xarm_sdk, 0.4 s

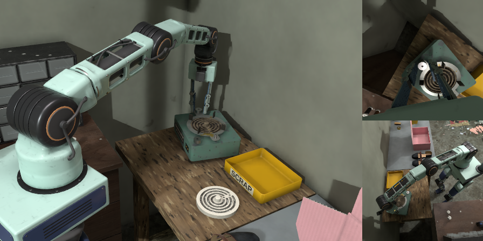R 722 106 113, 0 1 -100, 46 -89 -1, 35. Base. Camera -310 -622 792, 68 53 -51, 64 -77 5
arm.set_servo_cartesian([722.3, 105.6, 113.1, -179.5, 0.0, 27.6])
arm.set_gripper_position(218)
base.move(0.0, 0.0, 0.0)

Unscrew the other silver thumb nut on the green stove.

arm.set_servo_cartesian([721.6, 106.1, 112.7, -179.7, 0.4, -27.2])
base.move(-0.1, -0.1, 0.0)
